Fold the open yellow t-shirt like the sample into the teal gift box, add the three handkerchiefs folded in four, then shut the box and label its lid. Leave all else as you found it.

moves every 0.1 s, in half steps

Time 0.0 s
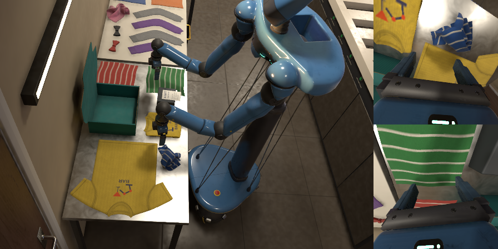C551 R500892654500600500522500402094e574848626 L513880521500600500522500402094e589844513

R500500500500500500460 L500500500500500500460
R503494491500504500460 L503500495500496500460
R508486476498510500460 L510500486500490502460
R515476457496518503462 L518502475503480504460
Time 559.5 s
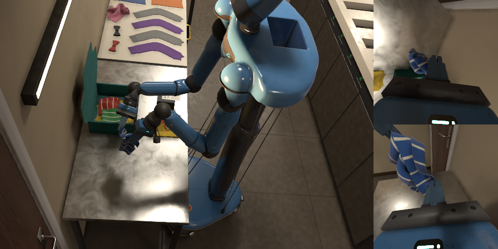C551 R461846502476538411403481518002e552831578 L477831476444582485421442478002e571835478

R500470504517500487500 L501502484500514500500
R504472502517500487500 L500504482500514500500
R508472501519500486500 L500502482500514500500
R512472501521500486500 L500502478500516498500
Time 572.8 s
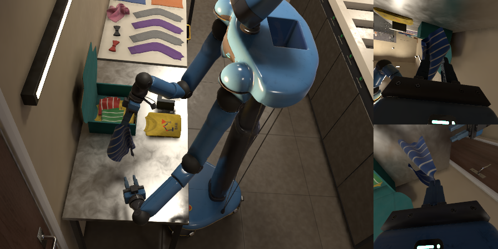C551 R468823495467585459514462409002e538821557 L478870452471526592405500470030e548826450

R500500498513470515500
R498500498515472517500
R498498498515474517500
R498498500511478513500
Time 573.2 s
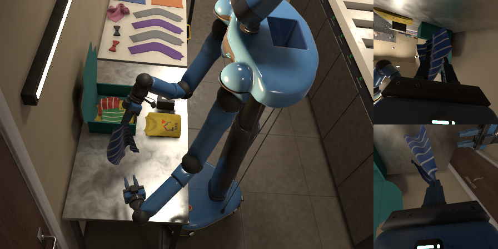C551 R467823494465585461538475411002e538821556 L478870452471526592405500470030e548826450

R498498500507484509500
R500500500504492504500
hold
hold
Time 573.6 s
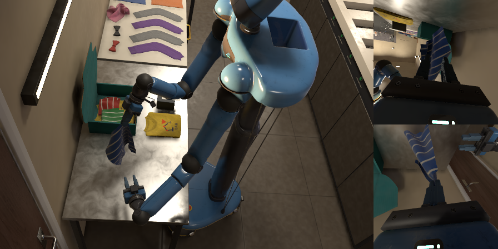C551 R467823494464585461545480413002e538821556 L478870452471526592405500470030e548826450

hold
hold
hold
hold
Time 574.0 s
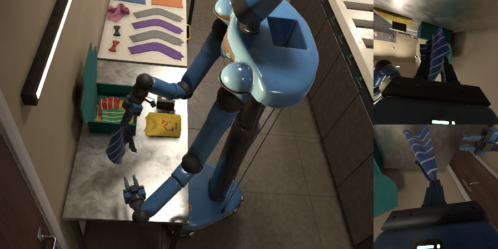C551 R467823494464585461545479413002e538821556 L478870452471526592405500470030e548826450

hold
hold
hold
R500498500
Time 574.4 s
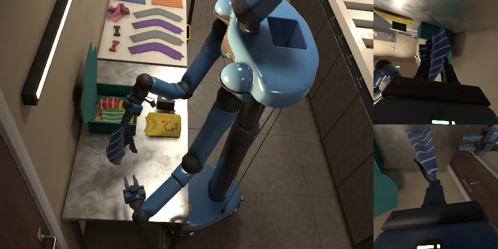C551 R467823494464585461545479413002e538821556 L478870452471526592405500470030e548826450

hold
hold
hold
hold
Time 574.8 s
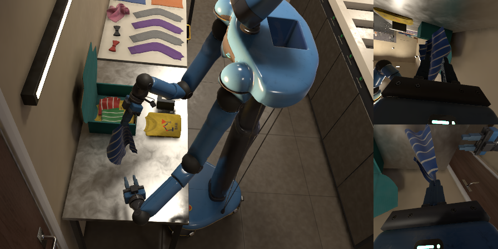C551 R467823494464585461545479413002e538821556 L478870452471526592405500470030e548826450

hold
hold
hold
hold
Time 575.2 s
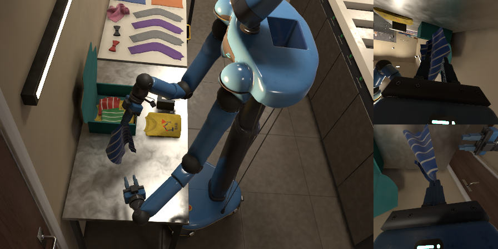C551 R467823494464585461545479413002e538821556 L478870452471526592405500470030e548826450

hold
hold
hold
hold
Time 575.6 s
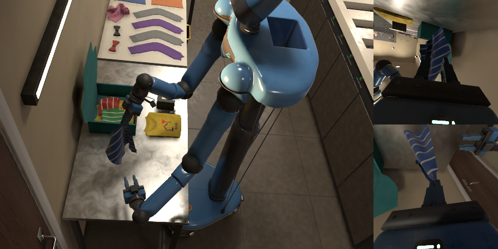C551 R467823494464585461545479413002e538821556 L478870452471526592405500470030e548826450

hold
hold
hold
hold
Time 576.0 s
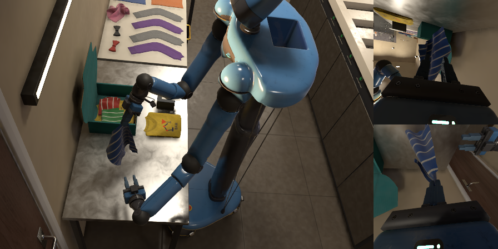C551 R467823494464585461545479413002e538821556 L478870452471526592405500470030e548826450

hold
hold
hold
hold
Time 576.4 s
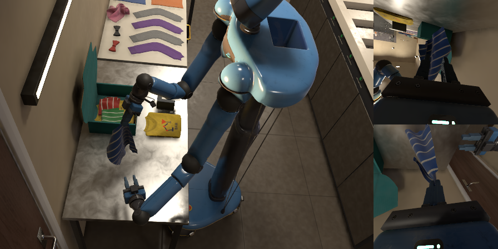C551 R467823494464585461545479413002e538821556 L478870452471526592405500470030e548826450

hold
hold
hold
hold
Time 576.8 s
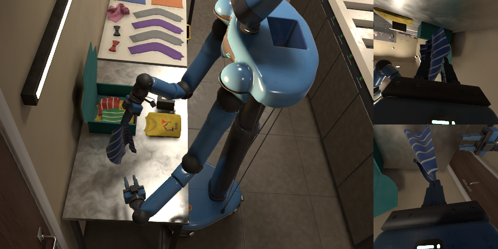C551 R467823494464585461545479413002e538821556 L478870452471526592405500470030e548826450

hold
hold
hold
hold
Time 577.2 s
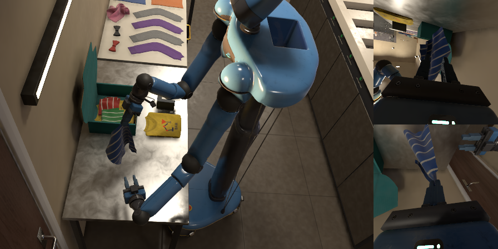C551 R467823494464585461545479413002e538821556 L478870452471526592405500470030e548826450

hold
hold
hold
L505498508500498500496
L509498517500496500500
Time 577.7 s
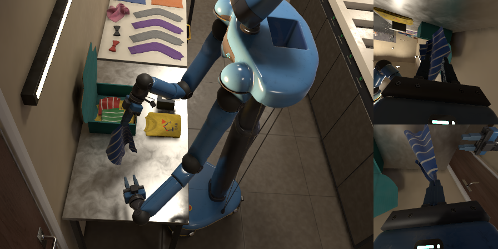C551 R467823494464585461545479413002e538821556 L479870452470526592405500469030e549827451

L514500525502494502500
L515500531502492502500
L517498534502490500500
L515498533502490500500
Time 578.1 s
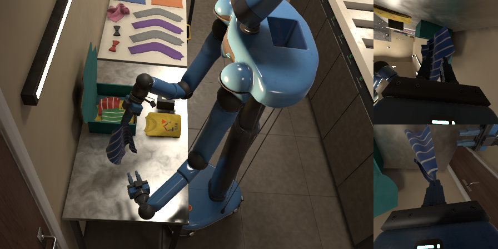C551 R467823494464585461545479413002e538821556 L482870458465525590407500463026e556831459

L513500535504490502500
L513500535504490502500
L513500535502490500500
L511500535502490500500
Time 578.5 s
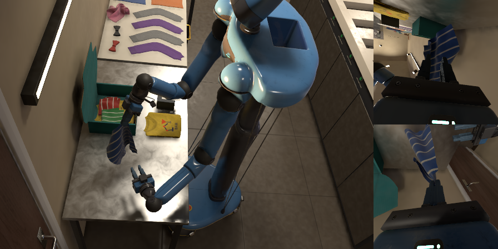C551 R467823494464585461545479413002e538821556 L484870466458523588410500456026e565834468

L511500535502490500500
L509500537502490502500
L509502537502490502500
L509504537502492500500
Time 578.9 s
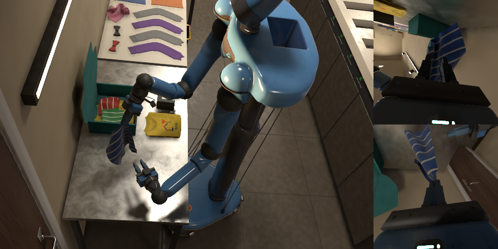C551 R467823494464585461545479413002e538821556 L486871474451522584414500450026e573835475

L507502537502492500500
L505502537500492500500
L503504534500492502500
L499506534502492502500
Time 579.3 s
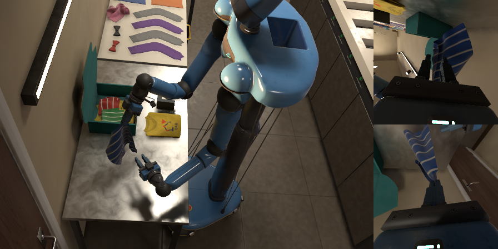C551 R467823494464585461545479413002e538821556 L487871482446521581417500445026e579834481

L491506533
L481506531
L477508530
L478508528
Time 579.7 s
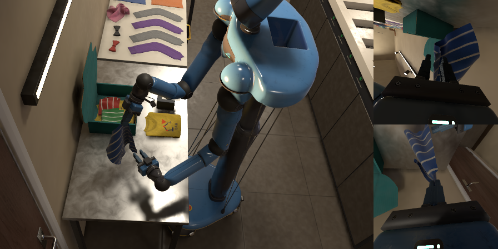C551 R467823494464585461545479413002e538821556 L484873490444520581418500443026e581834481

L484506523
L489504517
hold
hold
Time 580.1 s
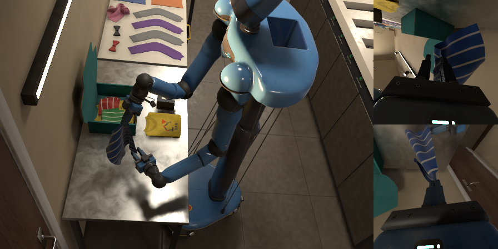C551 R467823494464585461545479413002e538821556 L481874493444520581418500443026e581834480

L500500500
hold
hold
hold
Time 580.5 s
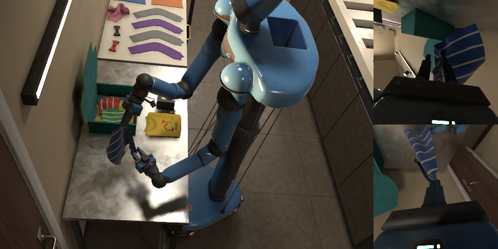C551 R467823494464585461545479413002e538821556 L481874493444520580418500443026e580834480

hold
hold
hold
hold
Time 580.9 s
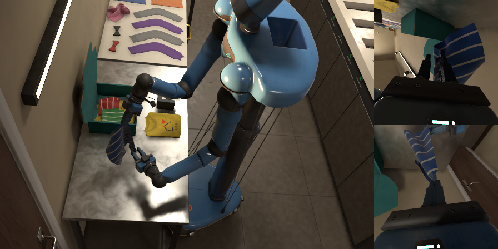C551 R467823494464585461545479413002e538821556 L481874493444520580418500443026e580834480

hold
hold
hold
hold
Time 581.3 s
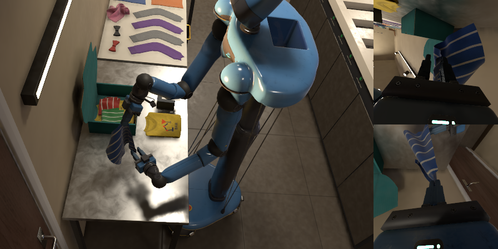C551 R467823494464585461545479413002e538821556 L481874493444520580418500443026e580834480

hold
hold
hold
hold
hold
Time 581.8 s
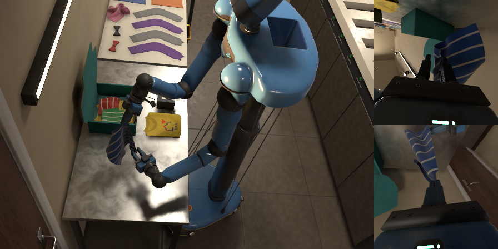C551 R467823494464585461545479413002e538821556 L481874493444520580418500443026e580834480

hold
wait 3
L500498500500500500492
hold
hold
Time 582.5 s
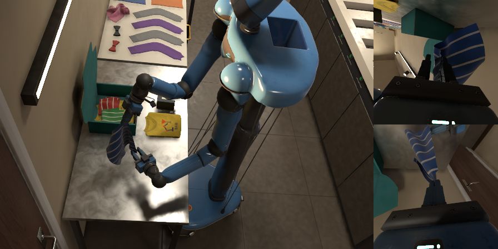C551 R467823494464585461545479413002e538821556 L481874493444520580418500443026e580834480

hold
hold
L502500500500500500492
hold
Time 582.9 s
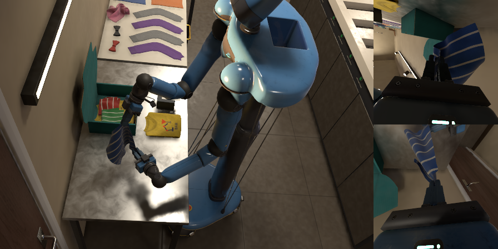C551 R467823494464585461545479413002e538821556 L481874493444520580418500443010e581834480

L500500500500500500496
hold
L500500500500500500497
hold
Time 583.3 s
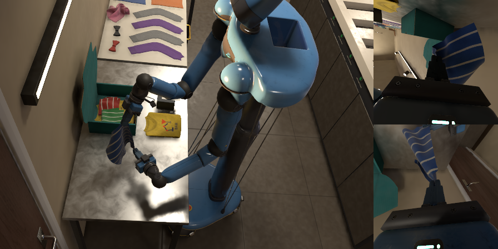C551 R467823494464585461545479413002e538821556 L481874493444520580418500443002e581834480

hold
hold
hold
hold
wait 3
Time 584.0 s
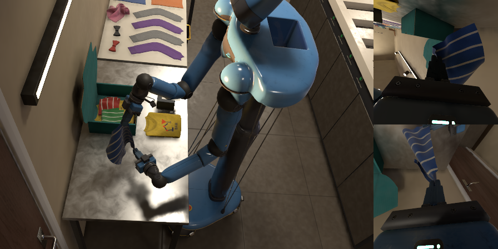C551 R467823494464585461545479413002e538821556 L481874493444521580418500443002e581834480

hold
hold
hold
hold
R500500504498504498500 L498494496494502499500
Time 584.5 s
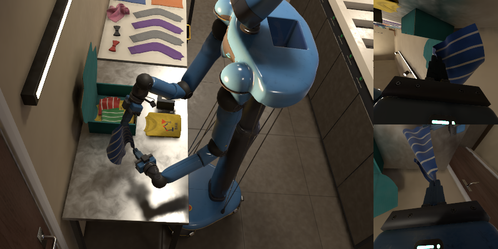C551 R467823494464585461545479413002e538821556 L481874493444521580418500443002e581834480

R499500510495512494500 L497490488488502499500
R497500516491518491500 L494484481484502499500
R494502520489522489500 L492482479480504498500
R494504520489526487500 L490480477478504498500
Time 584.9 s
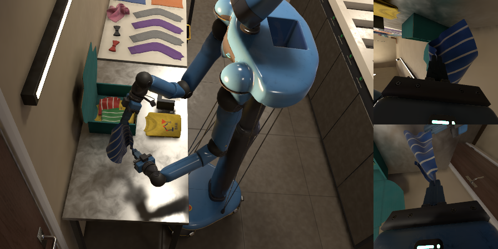C551 R467823497465585460533471410002e538822558 L480871490446531579416494445002e580834480

R494504520489526485500 L490480477478504500500
R494504520489526485500 L490480477478504500500
R494504520489526487500 L490480477478504498500
R494504520489526487500 L488480479478504498500
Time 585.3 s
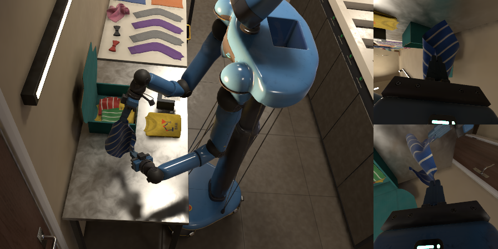C551 R465824501466585460510462408002e538823560 L478867485449544574415486449002e578835479

R494504520487526487500 L486480481478504500500
R494504520487526487500 L486480481478504500500
R492506519489526487500 L488480481478504498500
R493508517489526487500 L485478483476504498500
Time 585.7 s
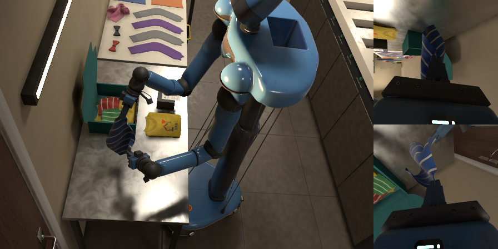C551 R464825506467585459488453412002e538823562 L475863480452557567413479455002e574835477

R493508517487526487500 L483478483476504498500
R491508517487526487500 L482478480478504498500
R490508519489526487500 L480478480478506500500
R490510519489526487500 L479478482478506500500
